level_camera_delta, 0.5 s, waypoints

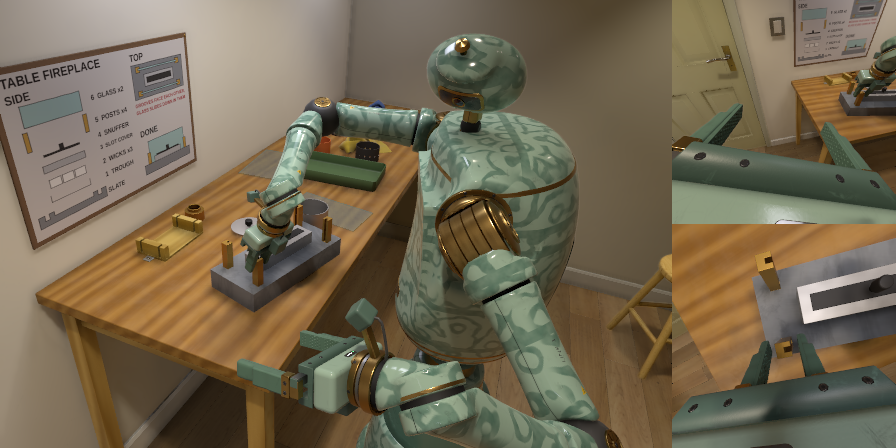R -143 647 929, -29 93 22, 61 0 79, 36. L -44 460 458, -81 26 52, 58 29 76, 110. Base. Camera 761, 3 50 87, 100 -6 0

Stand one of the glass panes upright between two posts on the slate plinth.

R500430499500500500500 L500500500 B500500500
